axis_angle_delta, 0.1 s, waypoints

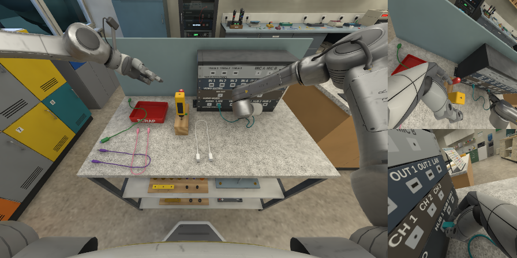R 752 -326 927, 81 -2 -59, -6 -100 -4, 8, tips 15 30 134, 18 61 137, 7 49 68, -11 47 60. L 629 139 1160, -8 -87 -48, -83 -20 52, 50, tips 11 -5 134, 16 -94 135, 6 -47 80, -11 -43 72. Base. Head 0 48. Camera 138 1 1411, 67 0 -75, 0 -100 0

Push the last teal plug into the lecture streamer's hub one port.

right position: -4.5 -0.7 3.7; rotation: -0.34 0.94 0.08 0.5; gripper: 1.8; thumb: -0.1 -0.6 0.0; index: -0.2 1.1 -0.1; middle: 0.0 0.1 0.4; ring: 0.0 -0.2 0.5
left position: -0.4 7.7 -2.5; rotation: 0.29 -0.29 0.91 19.4; gripper: 3.2; thumb: 0.2 -1.3 0.0; index: 0.0 1.4 0.0; middle: 0.0 0.0 0.1; ring: 0.0 0.0 0.0
base: 0.0 -0.1 0.0
head: 0.0 -0.2
